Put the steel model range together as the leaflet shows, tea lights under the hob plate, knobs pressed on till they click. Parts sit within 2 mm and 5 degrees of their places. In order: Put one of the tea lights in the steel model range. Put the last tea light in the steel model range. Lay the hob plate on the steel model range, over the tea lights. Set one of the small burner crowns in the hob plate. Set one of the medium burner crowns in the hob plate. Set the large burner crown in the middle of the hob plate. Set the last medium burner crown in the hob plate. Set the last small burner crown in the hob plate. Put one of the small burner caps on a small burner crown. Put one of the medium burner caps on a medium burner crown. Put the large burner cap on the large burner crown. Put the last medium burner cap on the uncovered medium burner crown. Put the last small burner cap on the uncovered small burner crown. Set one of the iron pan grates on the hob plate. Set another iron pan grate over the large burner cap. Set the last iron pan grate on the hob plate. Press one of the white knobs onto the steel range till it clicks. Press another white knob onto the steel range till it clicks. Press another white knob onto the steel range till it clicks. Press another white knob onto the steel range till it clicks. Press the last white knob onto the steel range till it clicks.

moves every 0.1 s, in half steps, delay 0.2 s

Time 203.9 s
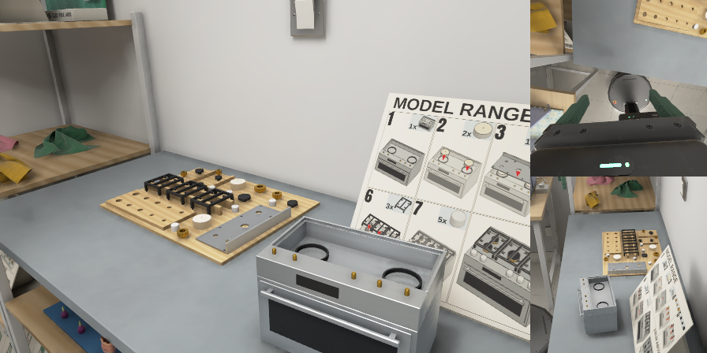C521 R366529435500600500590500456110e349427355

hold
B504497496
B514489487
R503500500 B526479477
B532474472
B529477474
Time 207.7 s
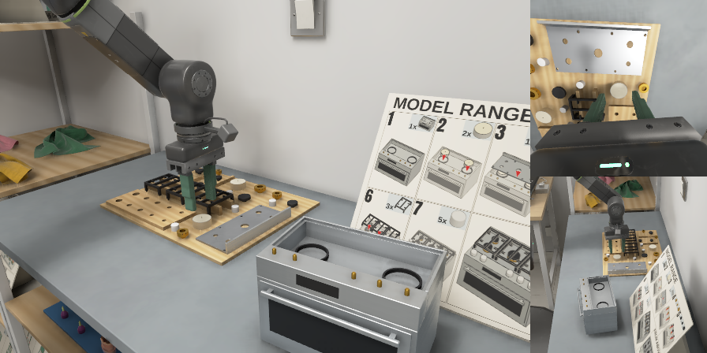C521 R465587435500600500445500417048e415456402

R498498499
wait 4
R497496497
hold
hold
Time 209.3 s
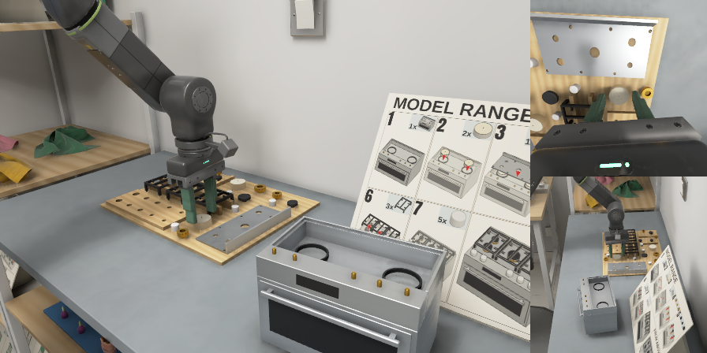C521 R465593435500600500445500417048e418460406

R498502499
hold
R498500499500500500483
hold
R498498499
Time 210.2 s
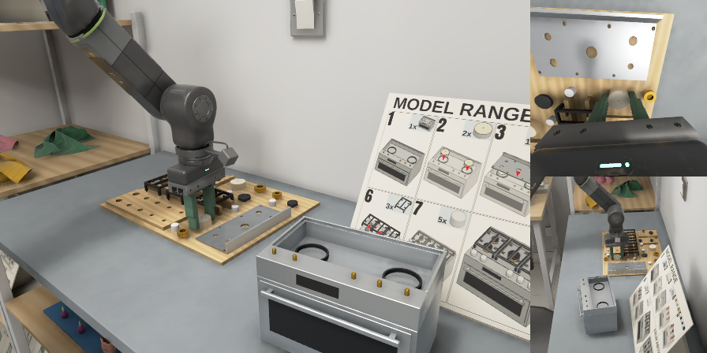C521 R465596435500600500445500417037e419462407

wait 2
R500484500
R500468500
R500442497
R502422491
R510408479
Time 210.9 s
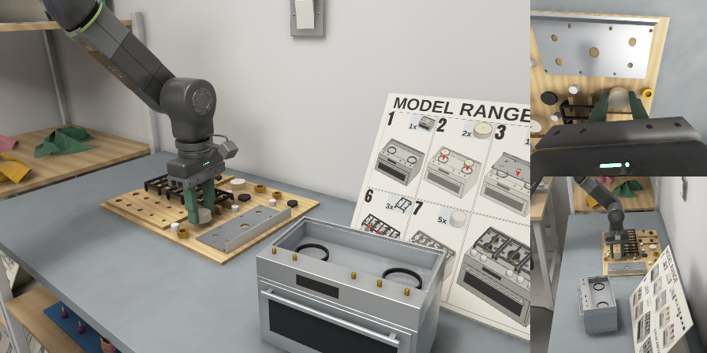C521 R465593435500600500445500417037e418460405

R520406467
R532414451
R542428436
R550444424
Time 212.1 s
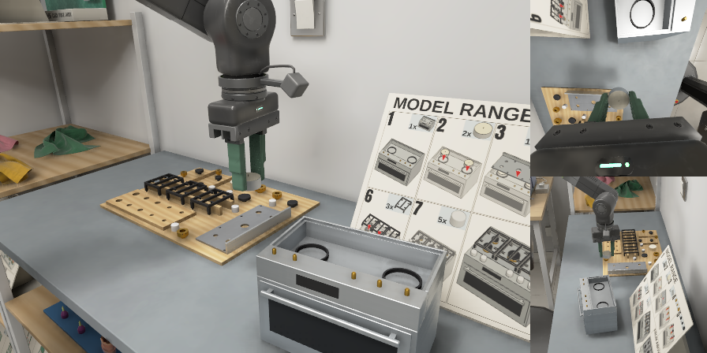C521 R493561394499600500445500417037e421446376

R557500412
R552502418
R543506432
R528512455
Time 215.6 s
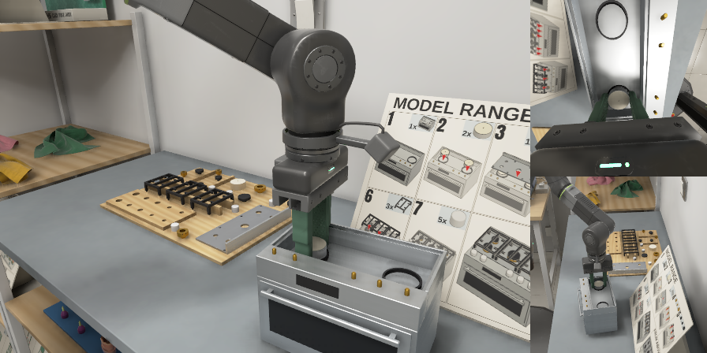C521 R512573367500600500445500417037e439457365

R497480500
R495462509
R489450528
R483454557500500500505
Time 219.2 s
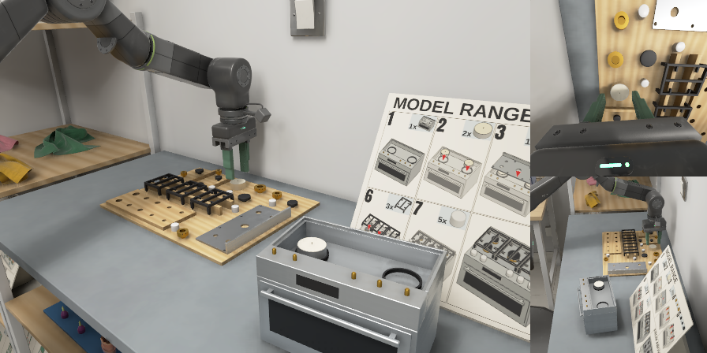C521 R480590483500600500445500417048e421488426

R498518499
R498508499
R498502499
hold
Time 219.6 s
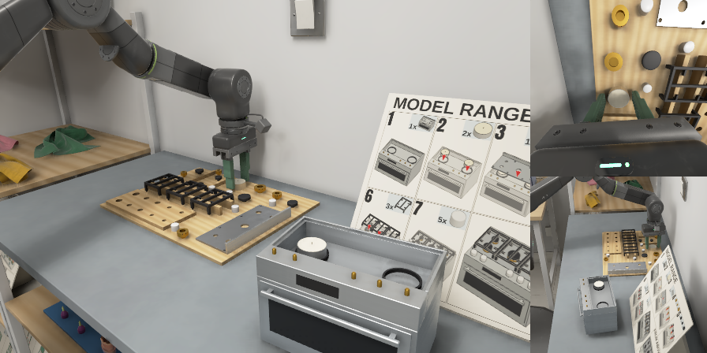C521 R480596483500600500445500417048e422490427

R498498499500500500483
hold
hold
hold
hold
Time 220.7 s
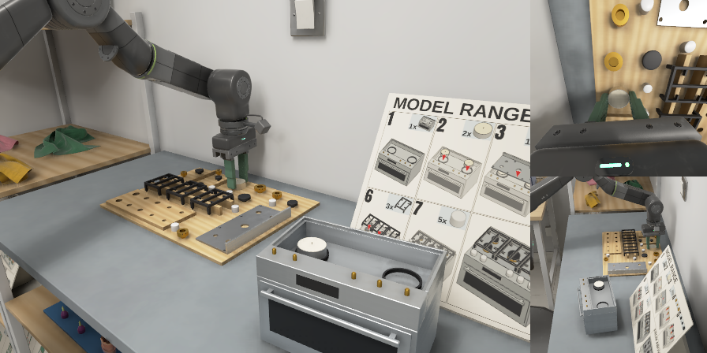C521 R480596483500600500445500417037e422490427

R501442493
R503424487
R511412469
R519412450
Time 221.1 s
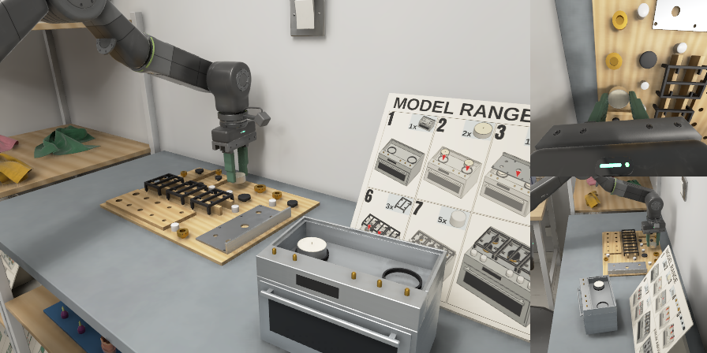C521 R480590483500600500445500417037e421486425

R528424431
R534438418
R536452409
R537462405
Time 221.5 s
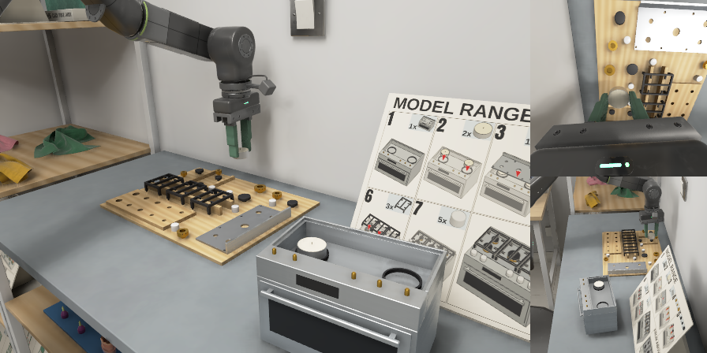C521 R484572473500600501445501417037e421474417

R538470404
R540476402
R540482402
R538486401
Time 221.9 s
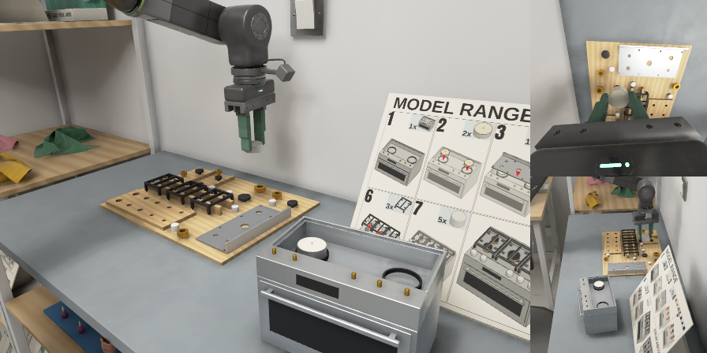C521 R492564456500600501445501417037e424464405

R539488399
R541490401
R539496399
R538498401
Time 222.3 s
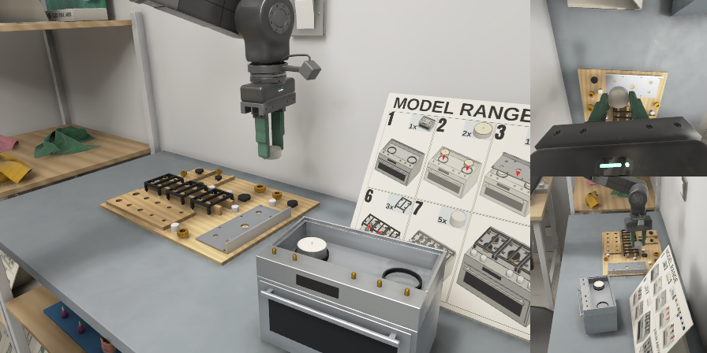C521 R500561435500600501445501417037e428459394

R538496401
R539496399
R539498399
R538498401
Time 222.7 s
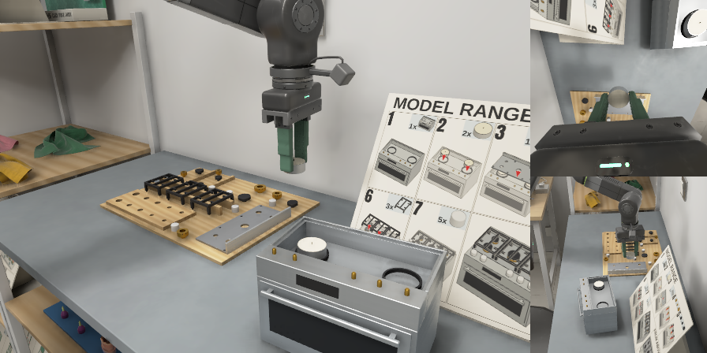C521 R510560413500600501445500417037e433458384

R540498402
R539498399
R539498399
R538498401
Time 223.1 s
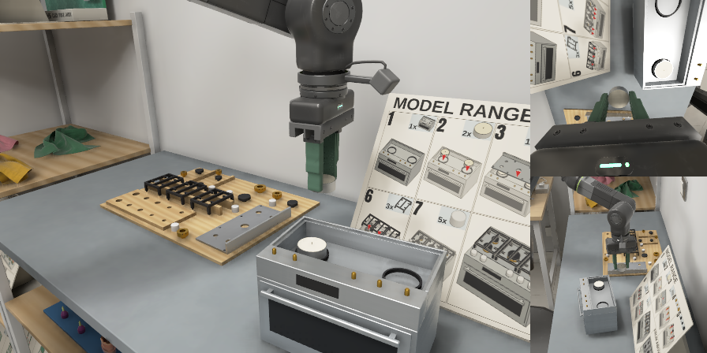C521 R520560389500600501445501417037e438459374

R538500401
R538500401
R535504411
R530510425
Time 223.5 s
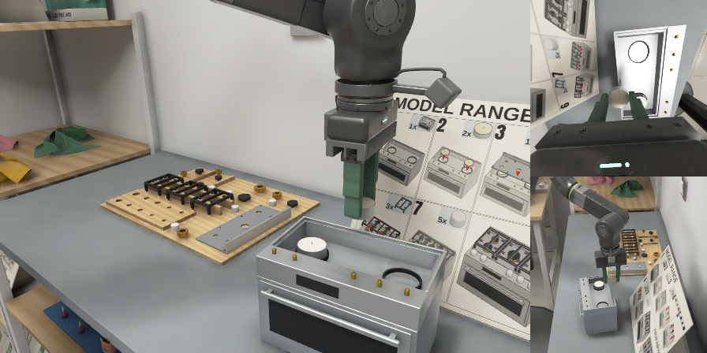C521 R528560371500600501445500417037e445462364

R518516452
R508518475
R502510491
hold
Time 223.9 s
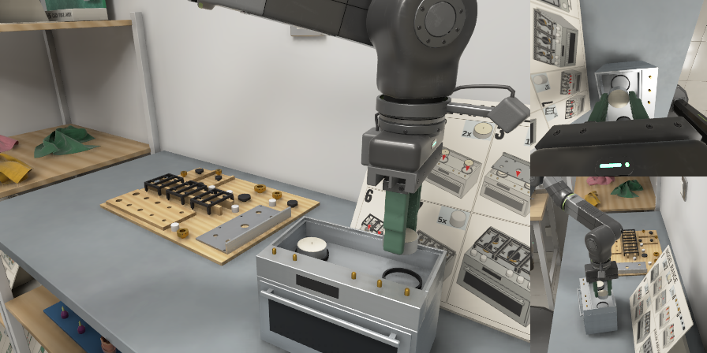C521 R535563352500600501445500417037e450467357

R496498499
hold
R497500500
R497506500
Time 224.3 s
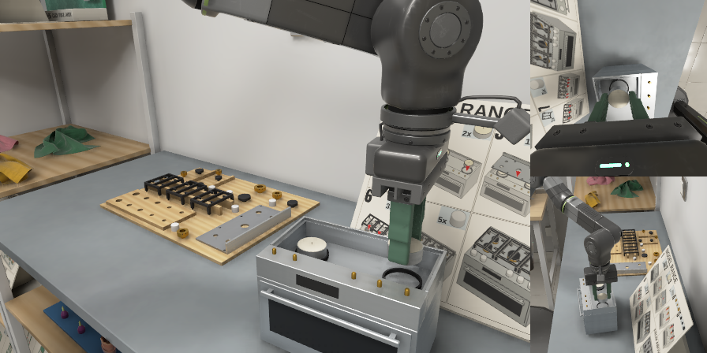C521 R536564351500600500445500417037e451468356

R498512499
R498518499
R498524499
R496522499
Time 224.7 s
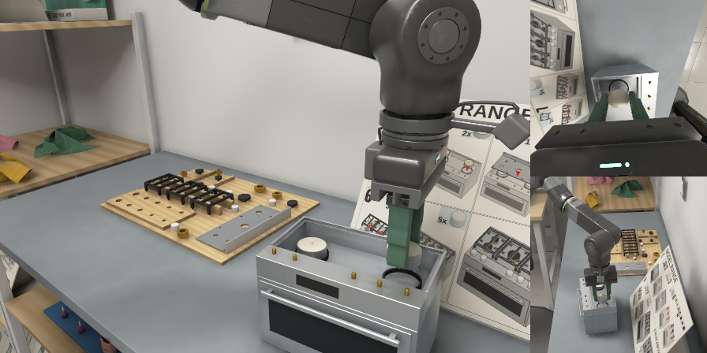C521 R536566351500600500445500417037e451468356

R496516499
R497510500
R497508500
R497506500
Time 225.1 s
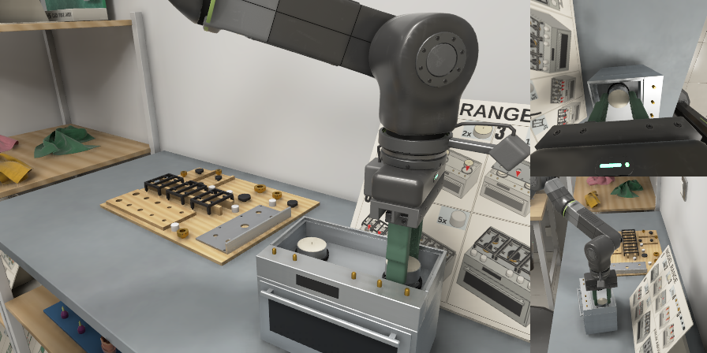C521 R536570351500600500445500417037e453470357

R497506500
hold
hold
R498500499500500500510
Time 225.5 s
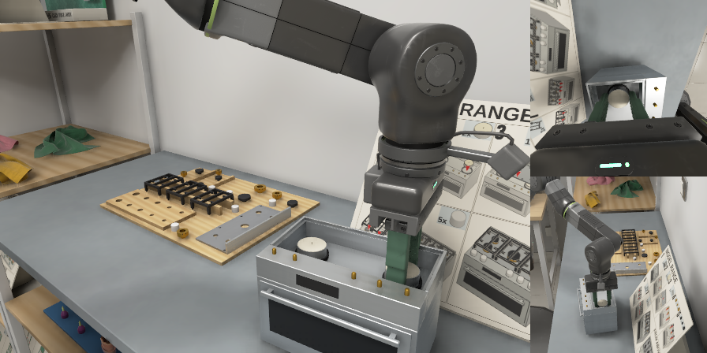C521 R536573351500600500445500417037e453471357

R498500499500500500506
hold
hold
R496496499
R496482499
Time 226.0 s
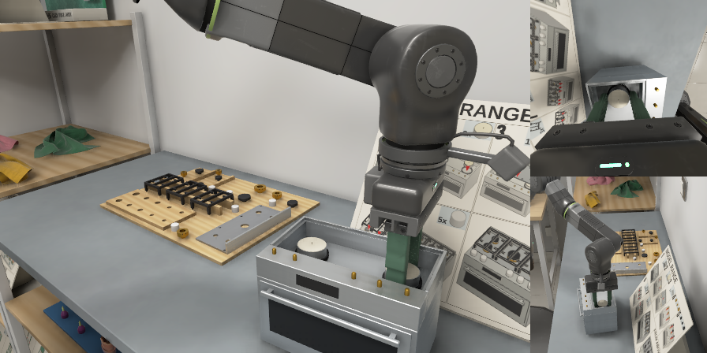C521 R536573351500600500445500417047e454471357

R496468502
R487456518
R476452537500498500475
R461462564500486500500
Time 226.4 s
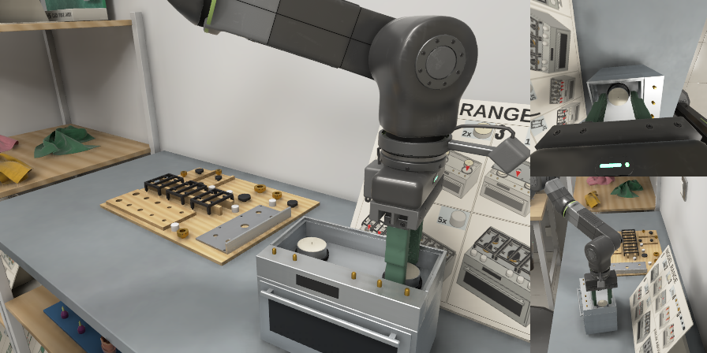C521 R536570351500600500445500417043e452470357

R451478584500472500500
R446490593500456500500
R446494593500444500500
R444496592500438500500
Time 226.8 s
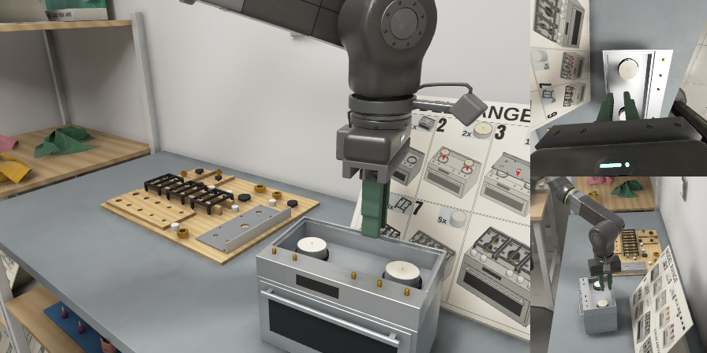C521 R528563364500600500453500411018e445462363

R444496592500436500500
R444498592500434500500
R446502593500436500500
R446506593500436500500
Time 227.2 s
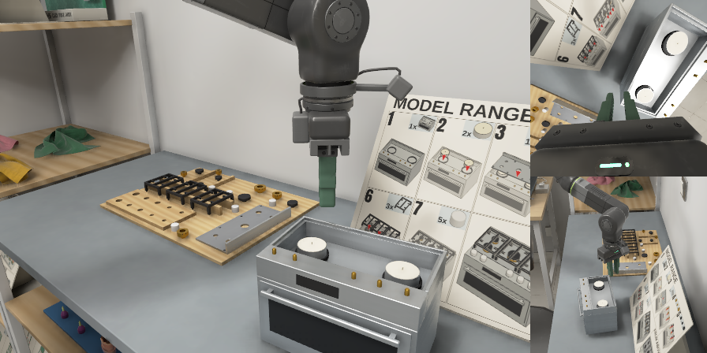C521 R517562384500600500496500400018e437457372

R444512592502436501500
R447522589502436501500
R448534585500438500500
R453550579500450500500
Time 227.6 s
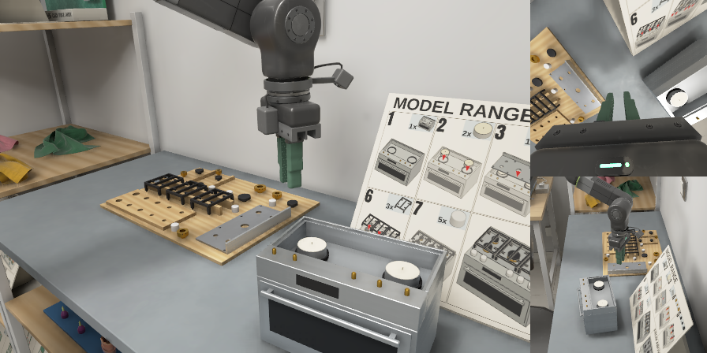C521 R507563401500600500538499407018e431455381

R459564565500464500500
R472574545502482501500
R483572525503494500500
R494556510
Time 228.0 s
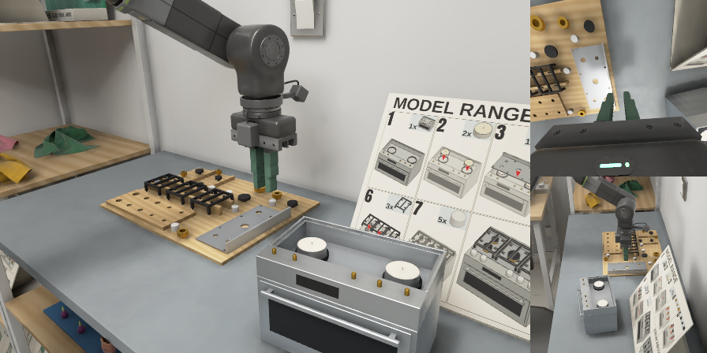C521 R497572419500600499572500430018e429459392

R496536502
R497516500
hold
R498498499
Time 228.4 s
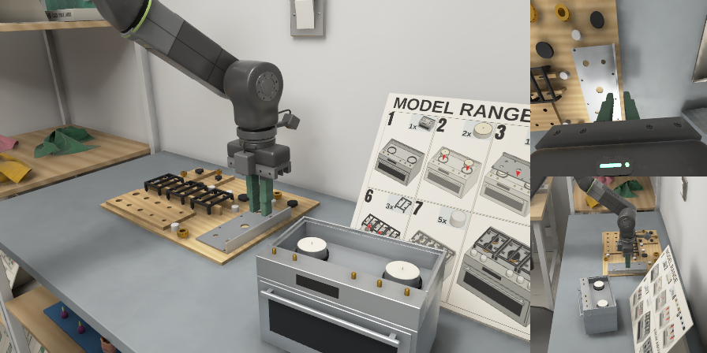C521 R494587424500600500575500434018e432465396

hold
R498500499
R497506500
R497516500
R497526500
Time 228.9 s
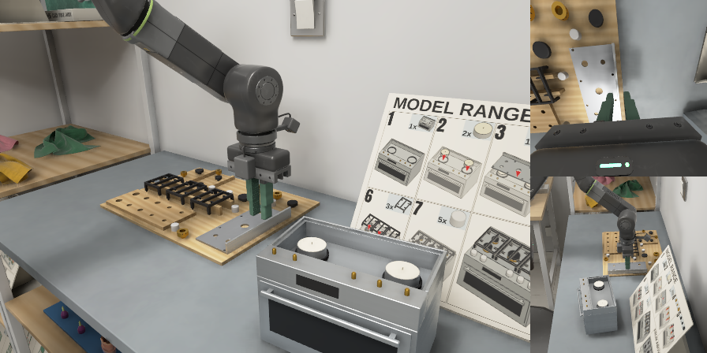C521 R494588424500600500575500434018e432465397

R497530500
R497528500
R498518499
R498508499
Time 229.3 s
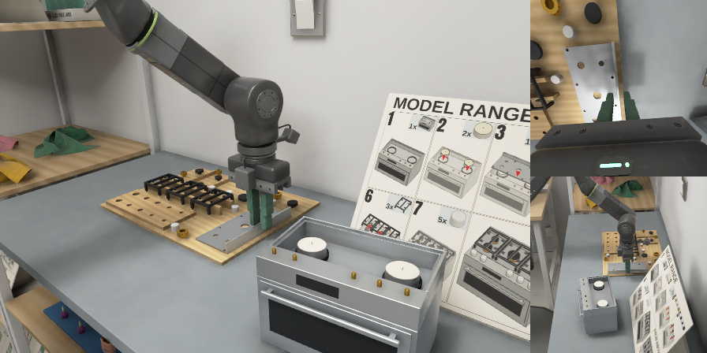C521 R494594424500600500575500434018e434468398

hold
hold
R497498500500500500482
hold
hold
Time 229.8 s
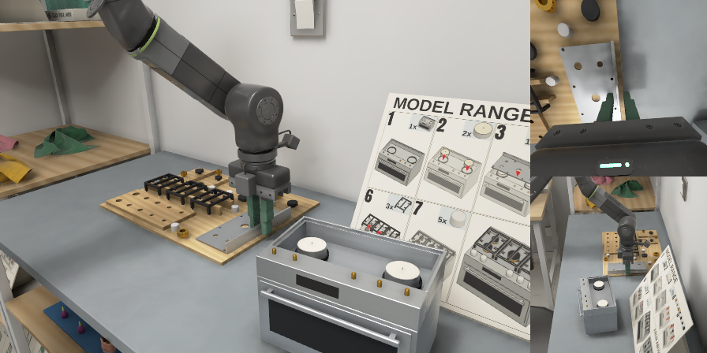C521 R494596424500600500575500434018e435470399

hold
hold
hold
R498484499
R497468497
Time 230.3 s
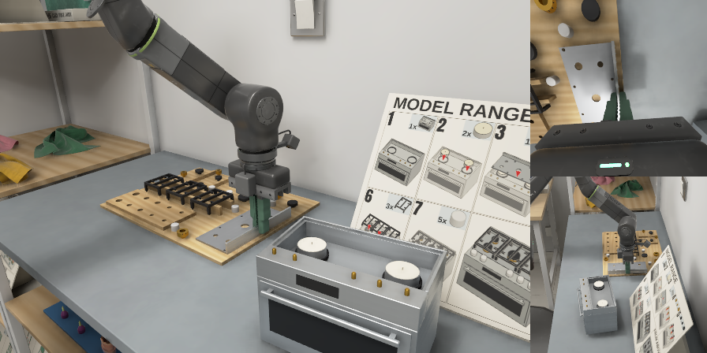C521 R494596424500600500575500434003e435470399

R497442497
R500424497
R504418493
R507422485500498500500
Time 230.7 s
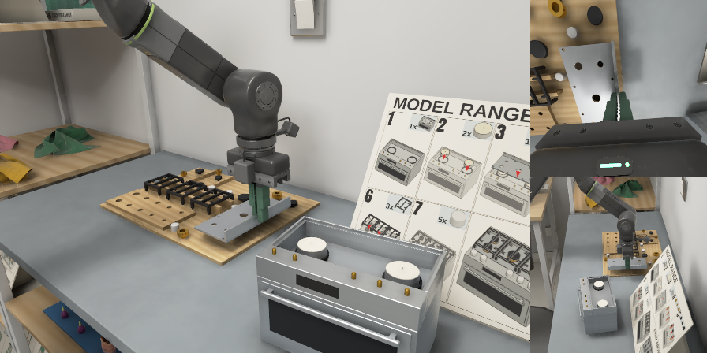C521 R494588424500600500575500434003e433466397

R510428479500484500500
R514434472500468500500
R520440464500448500500
R524446457500432500500
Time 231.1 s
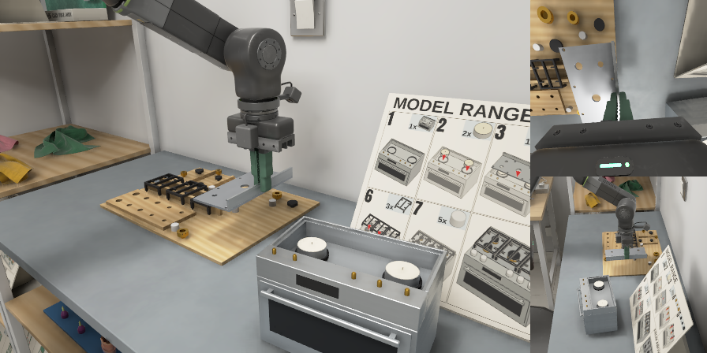C521 R496572421500600500580500440003e428458391

R528454453500426500500
R530462447500424500500
R533472444500424500500
R533480441498424499500
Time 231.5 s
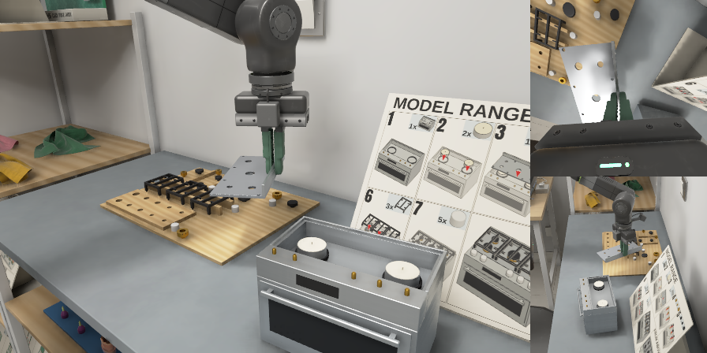C521 R501562413500600500598500479003e428454385

R534486439498424499500
R535490438500424500500
R535496438500424500500
R537498439500428500500
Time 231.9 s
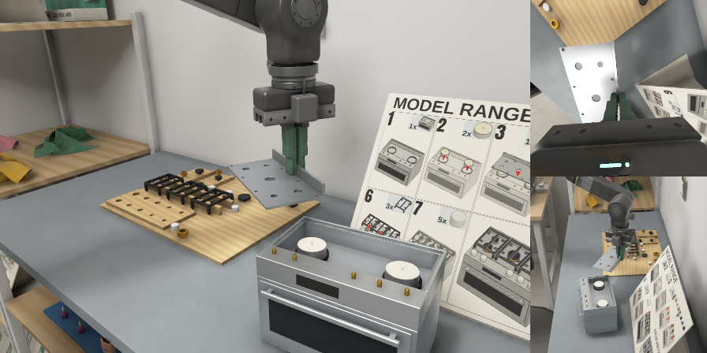C521 R510558399500600500591500542003e431454379

R534498439500440500500
R535496438500456500500
R535498438500476500500
R536500436
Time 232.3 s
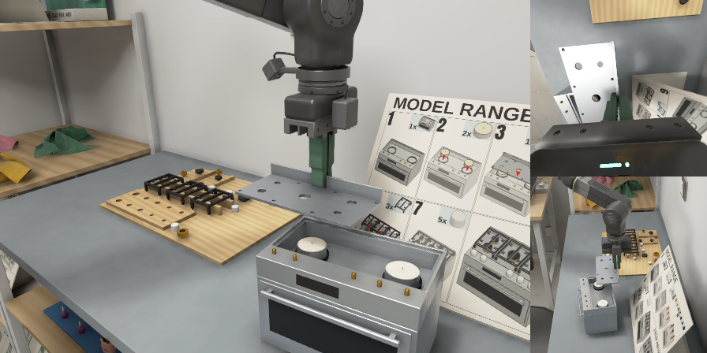C521 R518558385499600500561500579003e436456373

R538504435
R535510438
R524518457
R510520479
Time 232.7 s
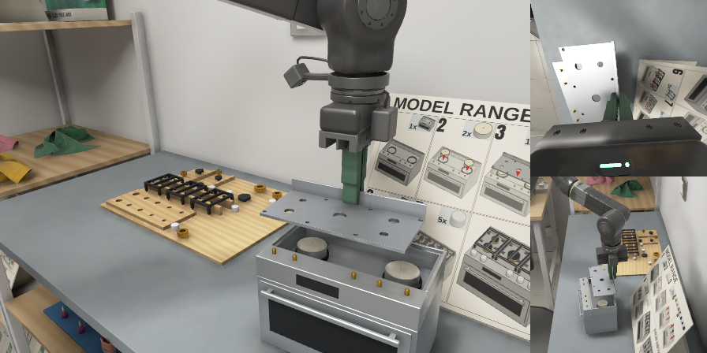C521 R527559372499600500556500583003e442460367

R500512494
R496502499
hold
hold
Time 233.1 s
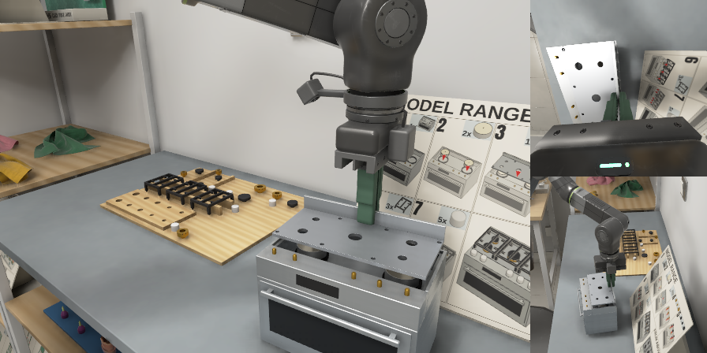C521 R529563368499600500556500583003e446463364

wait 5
R497498500501500498500
R497502500505500497500
R497504500
R497506500504500498500
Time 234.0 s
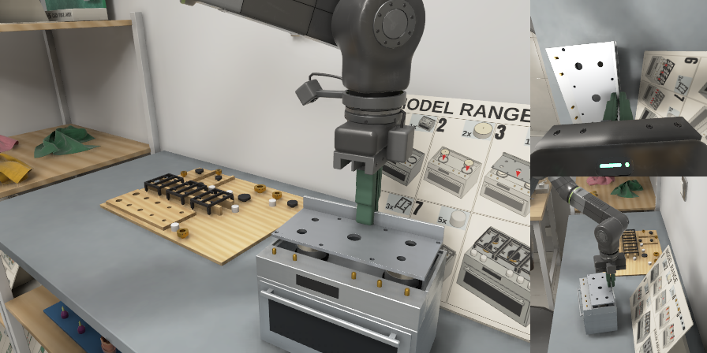C521 R529563368500600501556499583003e446463364

R497506500
R498504499
R498500496
R498498493
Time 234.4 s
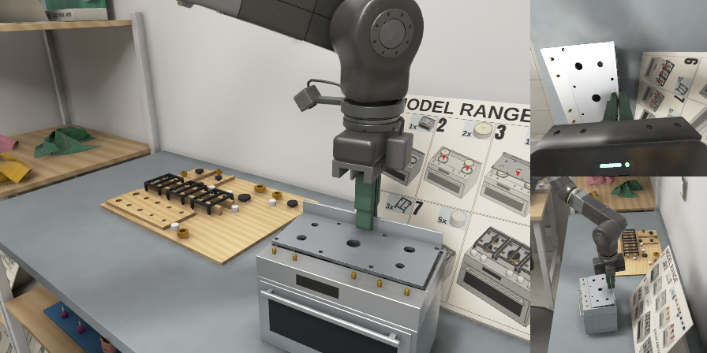C521 R529565368501600504556496583003e446463364

R498500493497500500500
R498504499494500500500
R497506500494500500500
R497504500494500500500
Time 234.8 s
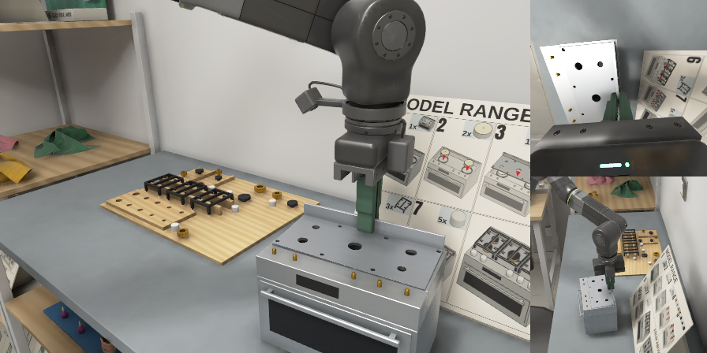C521 R529566367501600504556497583003e446464363

hold
R496500502
hold
hold
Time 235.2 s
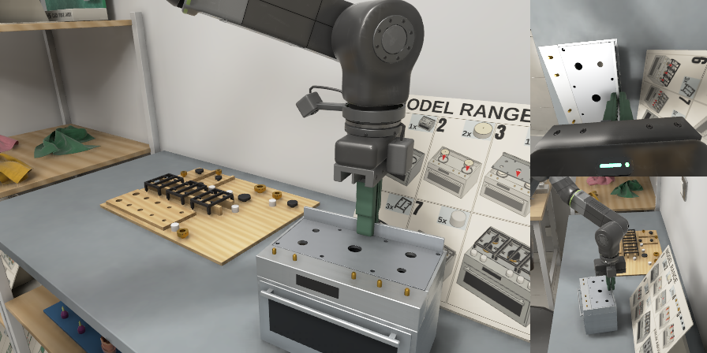C521 R529567367500600500556500583003e447465365

hold
R497500500500500500510
hold
hold
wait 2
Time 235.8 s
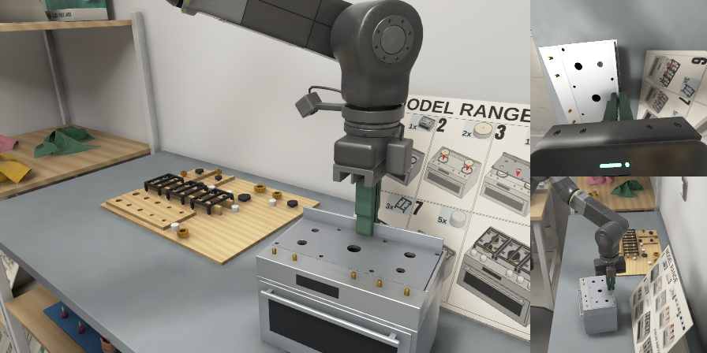C521 R529567368500600500556500583005e447465365

hold
R498494499
R498482499
R496468505
R482464530
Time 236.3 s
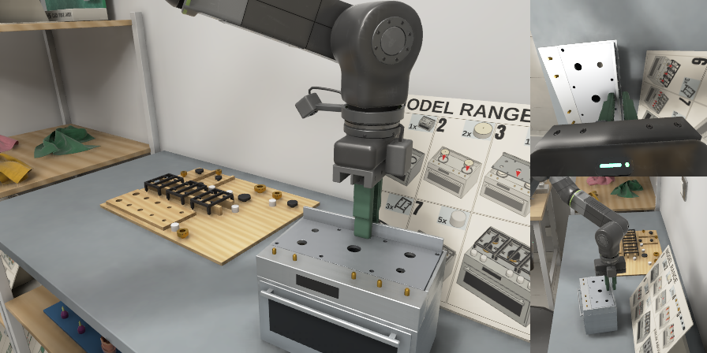C521 R529567368500600500556500583013e447465365

R469468560500500500513
R459478584
R454488595
R452494601500502500500
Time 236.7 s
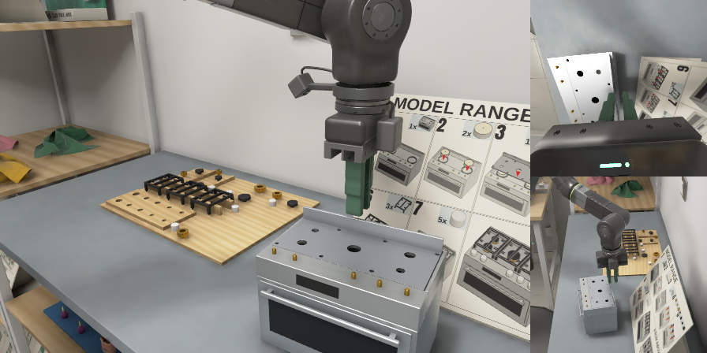C521 R527561372500600500556500583013e443461367

R451496600
R451496600501502498500
R451498600
R451498600500502500500
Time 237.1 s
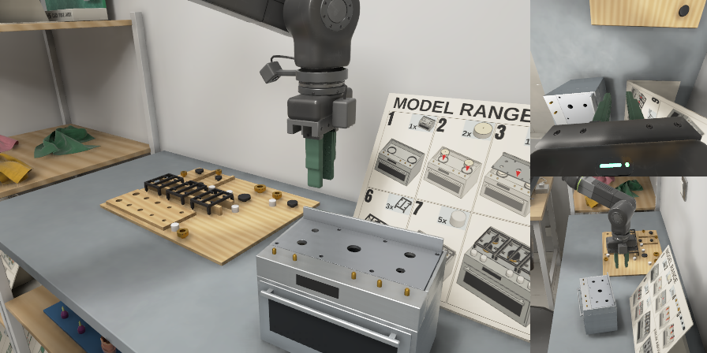C521 R517559395500600499556501583026e436458377

R452498601
R452498601502502501500
R451498600
R451498600500502500500
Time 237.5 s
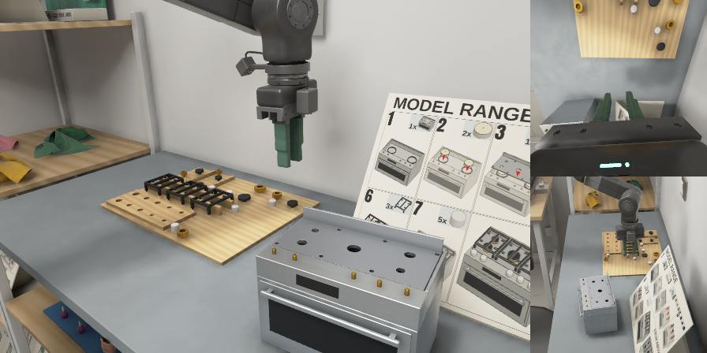C521 R507559417500600499557500582026e430457387

R451498600500504500500
R452498601
R451500600
R451502600503502500500
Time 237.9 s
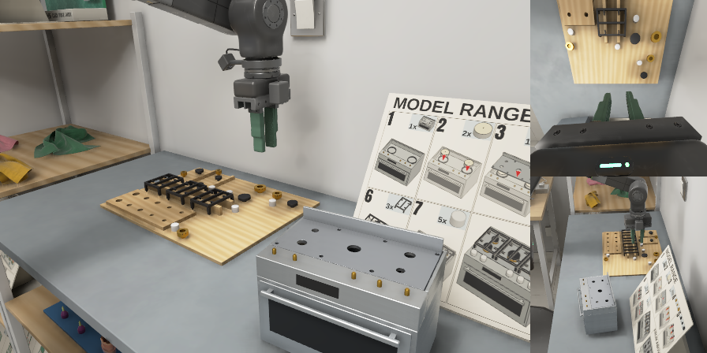C521 R497559439500600499559501581026e425459397

R451504600
R452506599500502500500
R453510600500502500500
R453516600
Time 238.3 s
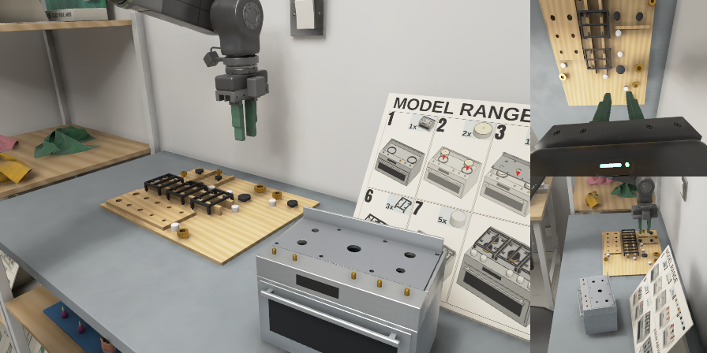C521 R487560461500600500560500580026e420464408

R453520597502502501500
R455526595
R456536594501502498500
R458550585501502498500
